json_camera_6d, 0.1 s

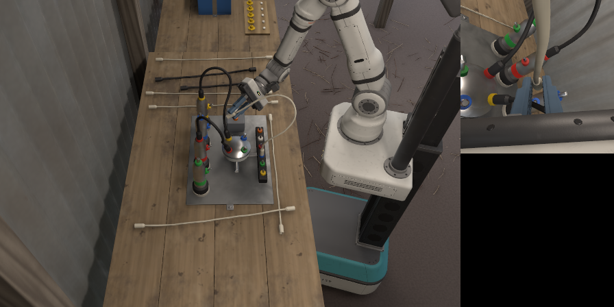R 11 -138 1427, -70 70 -17, -53 -66 -53, 14. Base. Camera 2057, 0 -63 -77
{"arm": {"position": [0.011, -0.138, 1.427], "rotation": [0.480, 0.275, -0.833, -0.534, -0.662, -0.526], "gripper": 0.014}, "base": [0.000, 0.000, 0.000]}

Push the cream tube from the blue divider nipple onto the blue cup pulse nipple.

{"arm": {"position": [-0.007, -0.132, 1.450], "rotation": [0.437, 0.255, -0.863, -0.555, -0.678, -0.481], "gripper": 0.000}, "base": [0.000, 0.000, 0.000]}
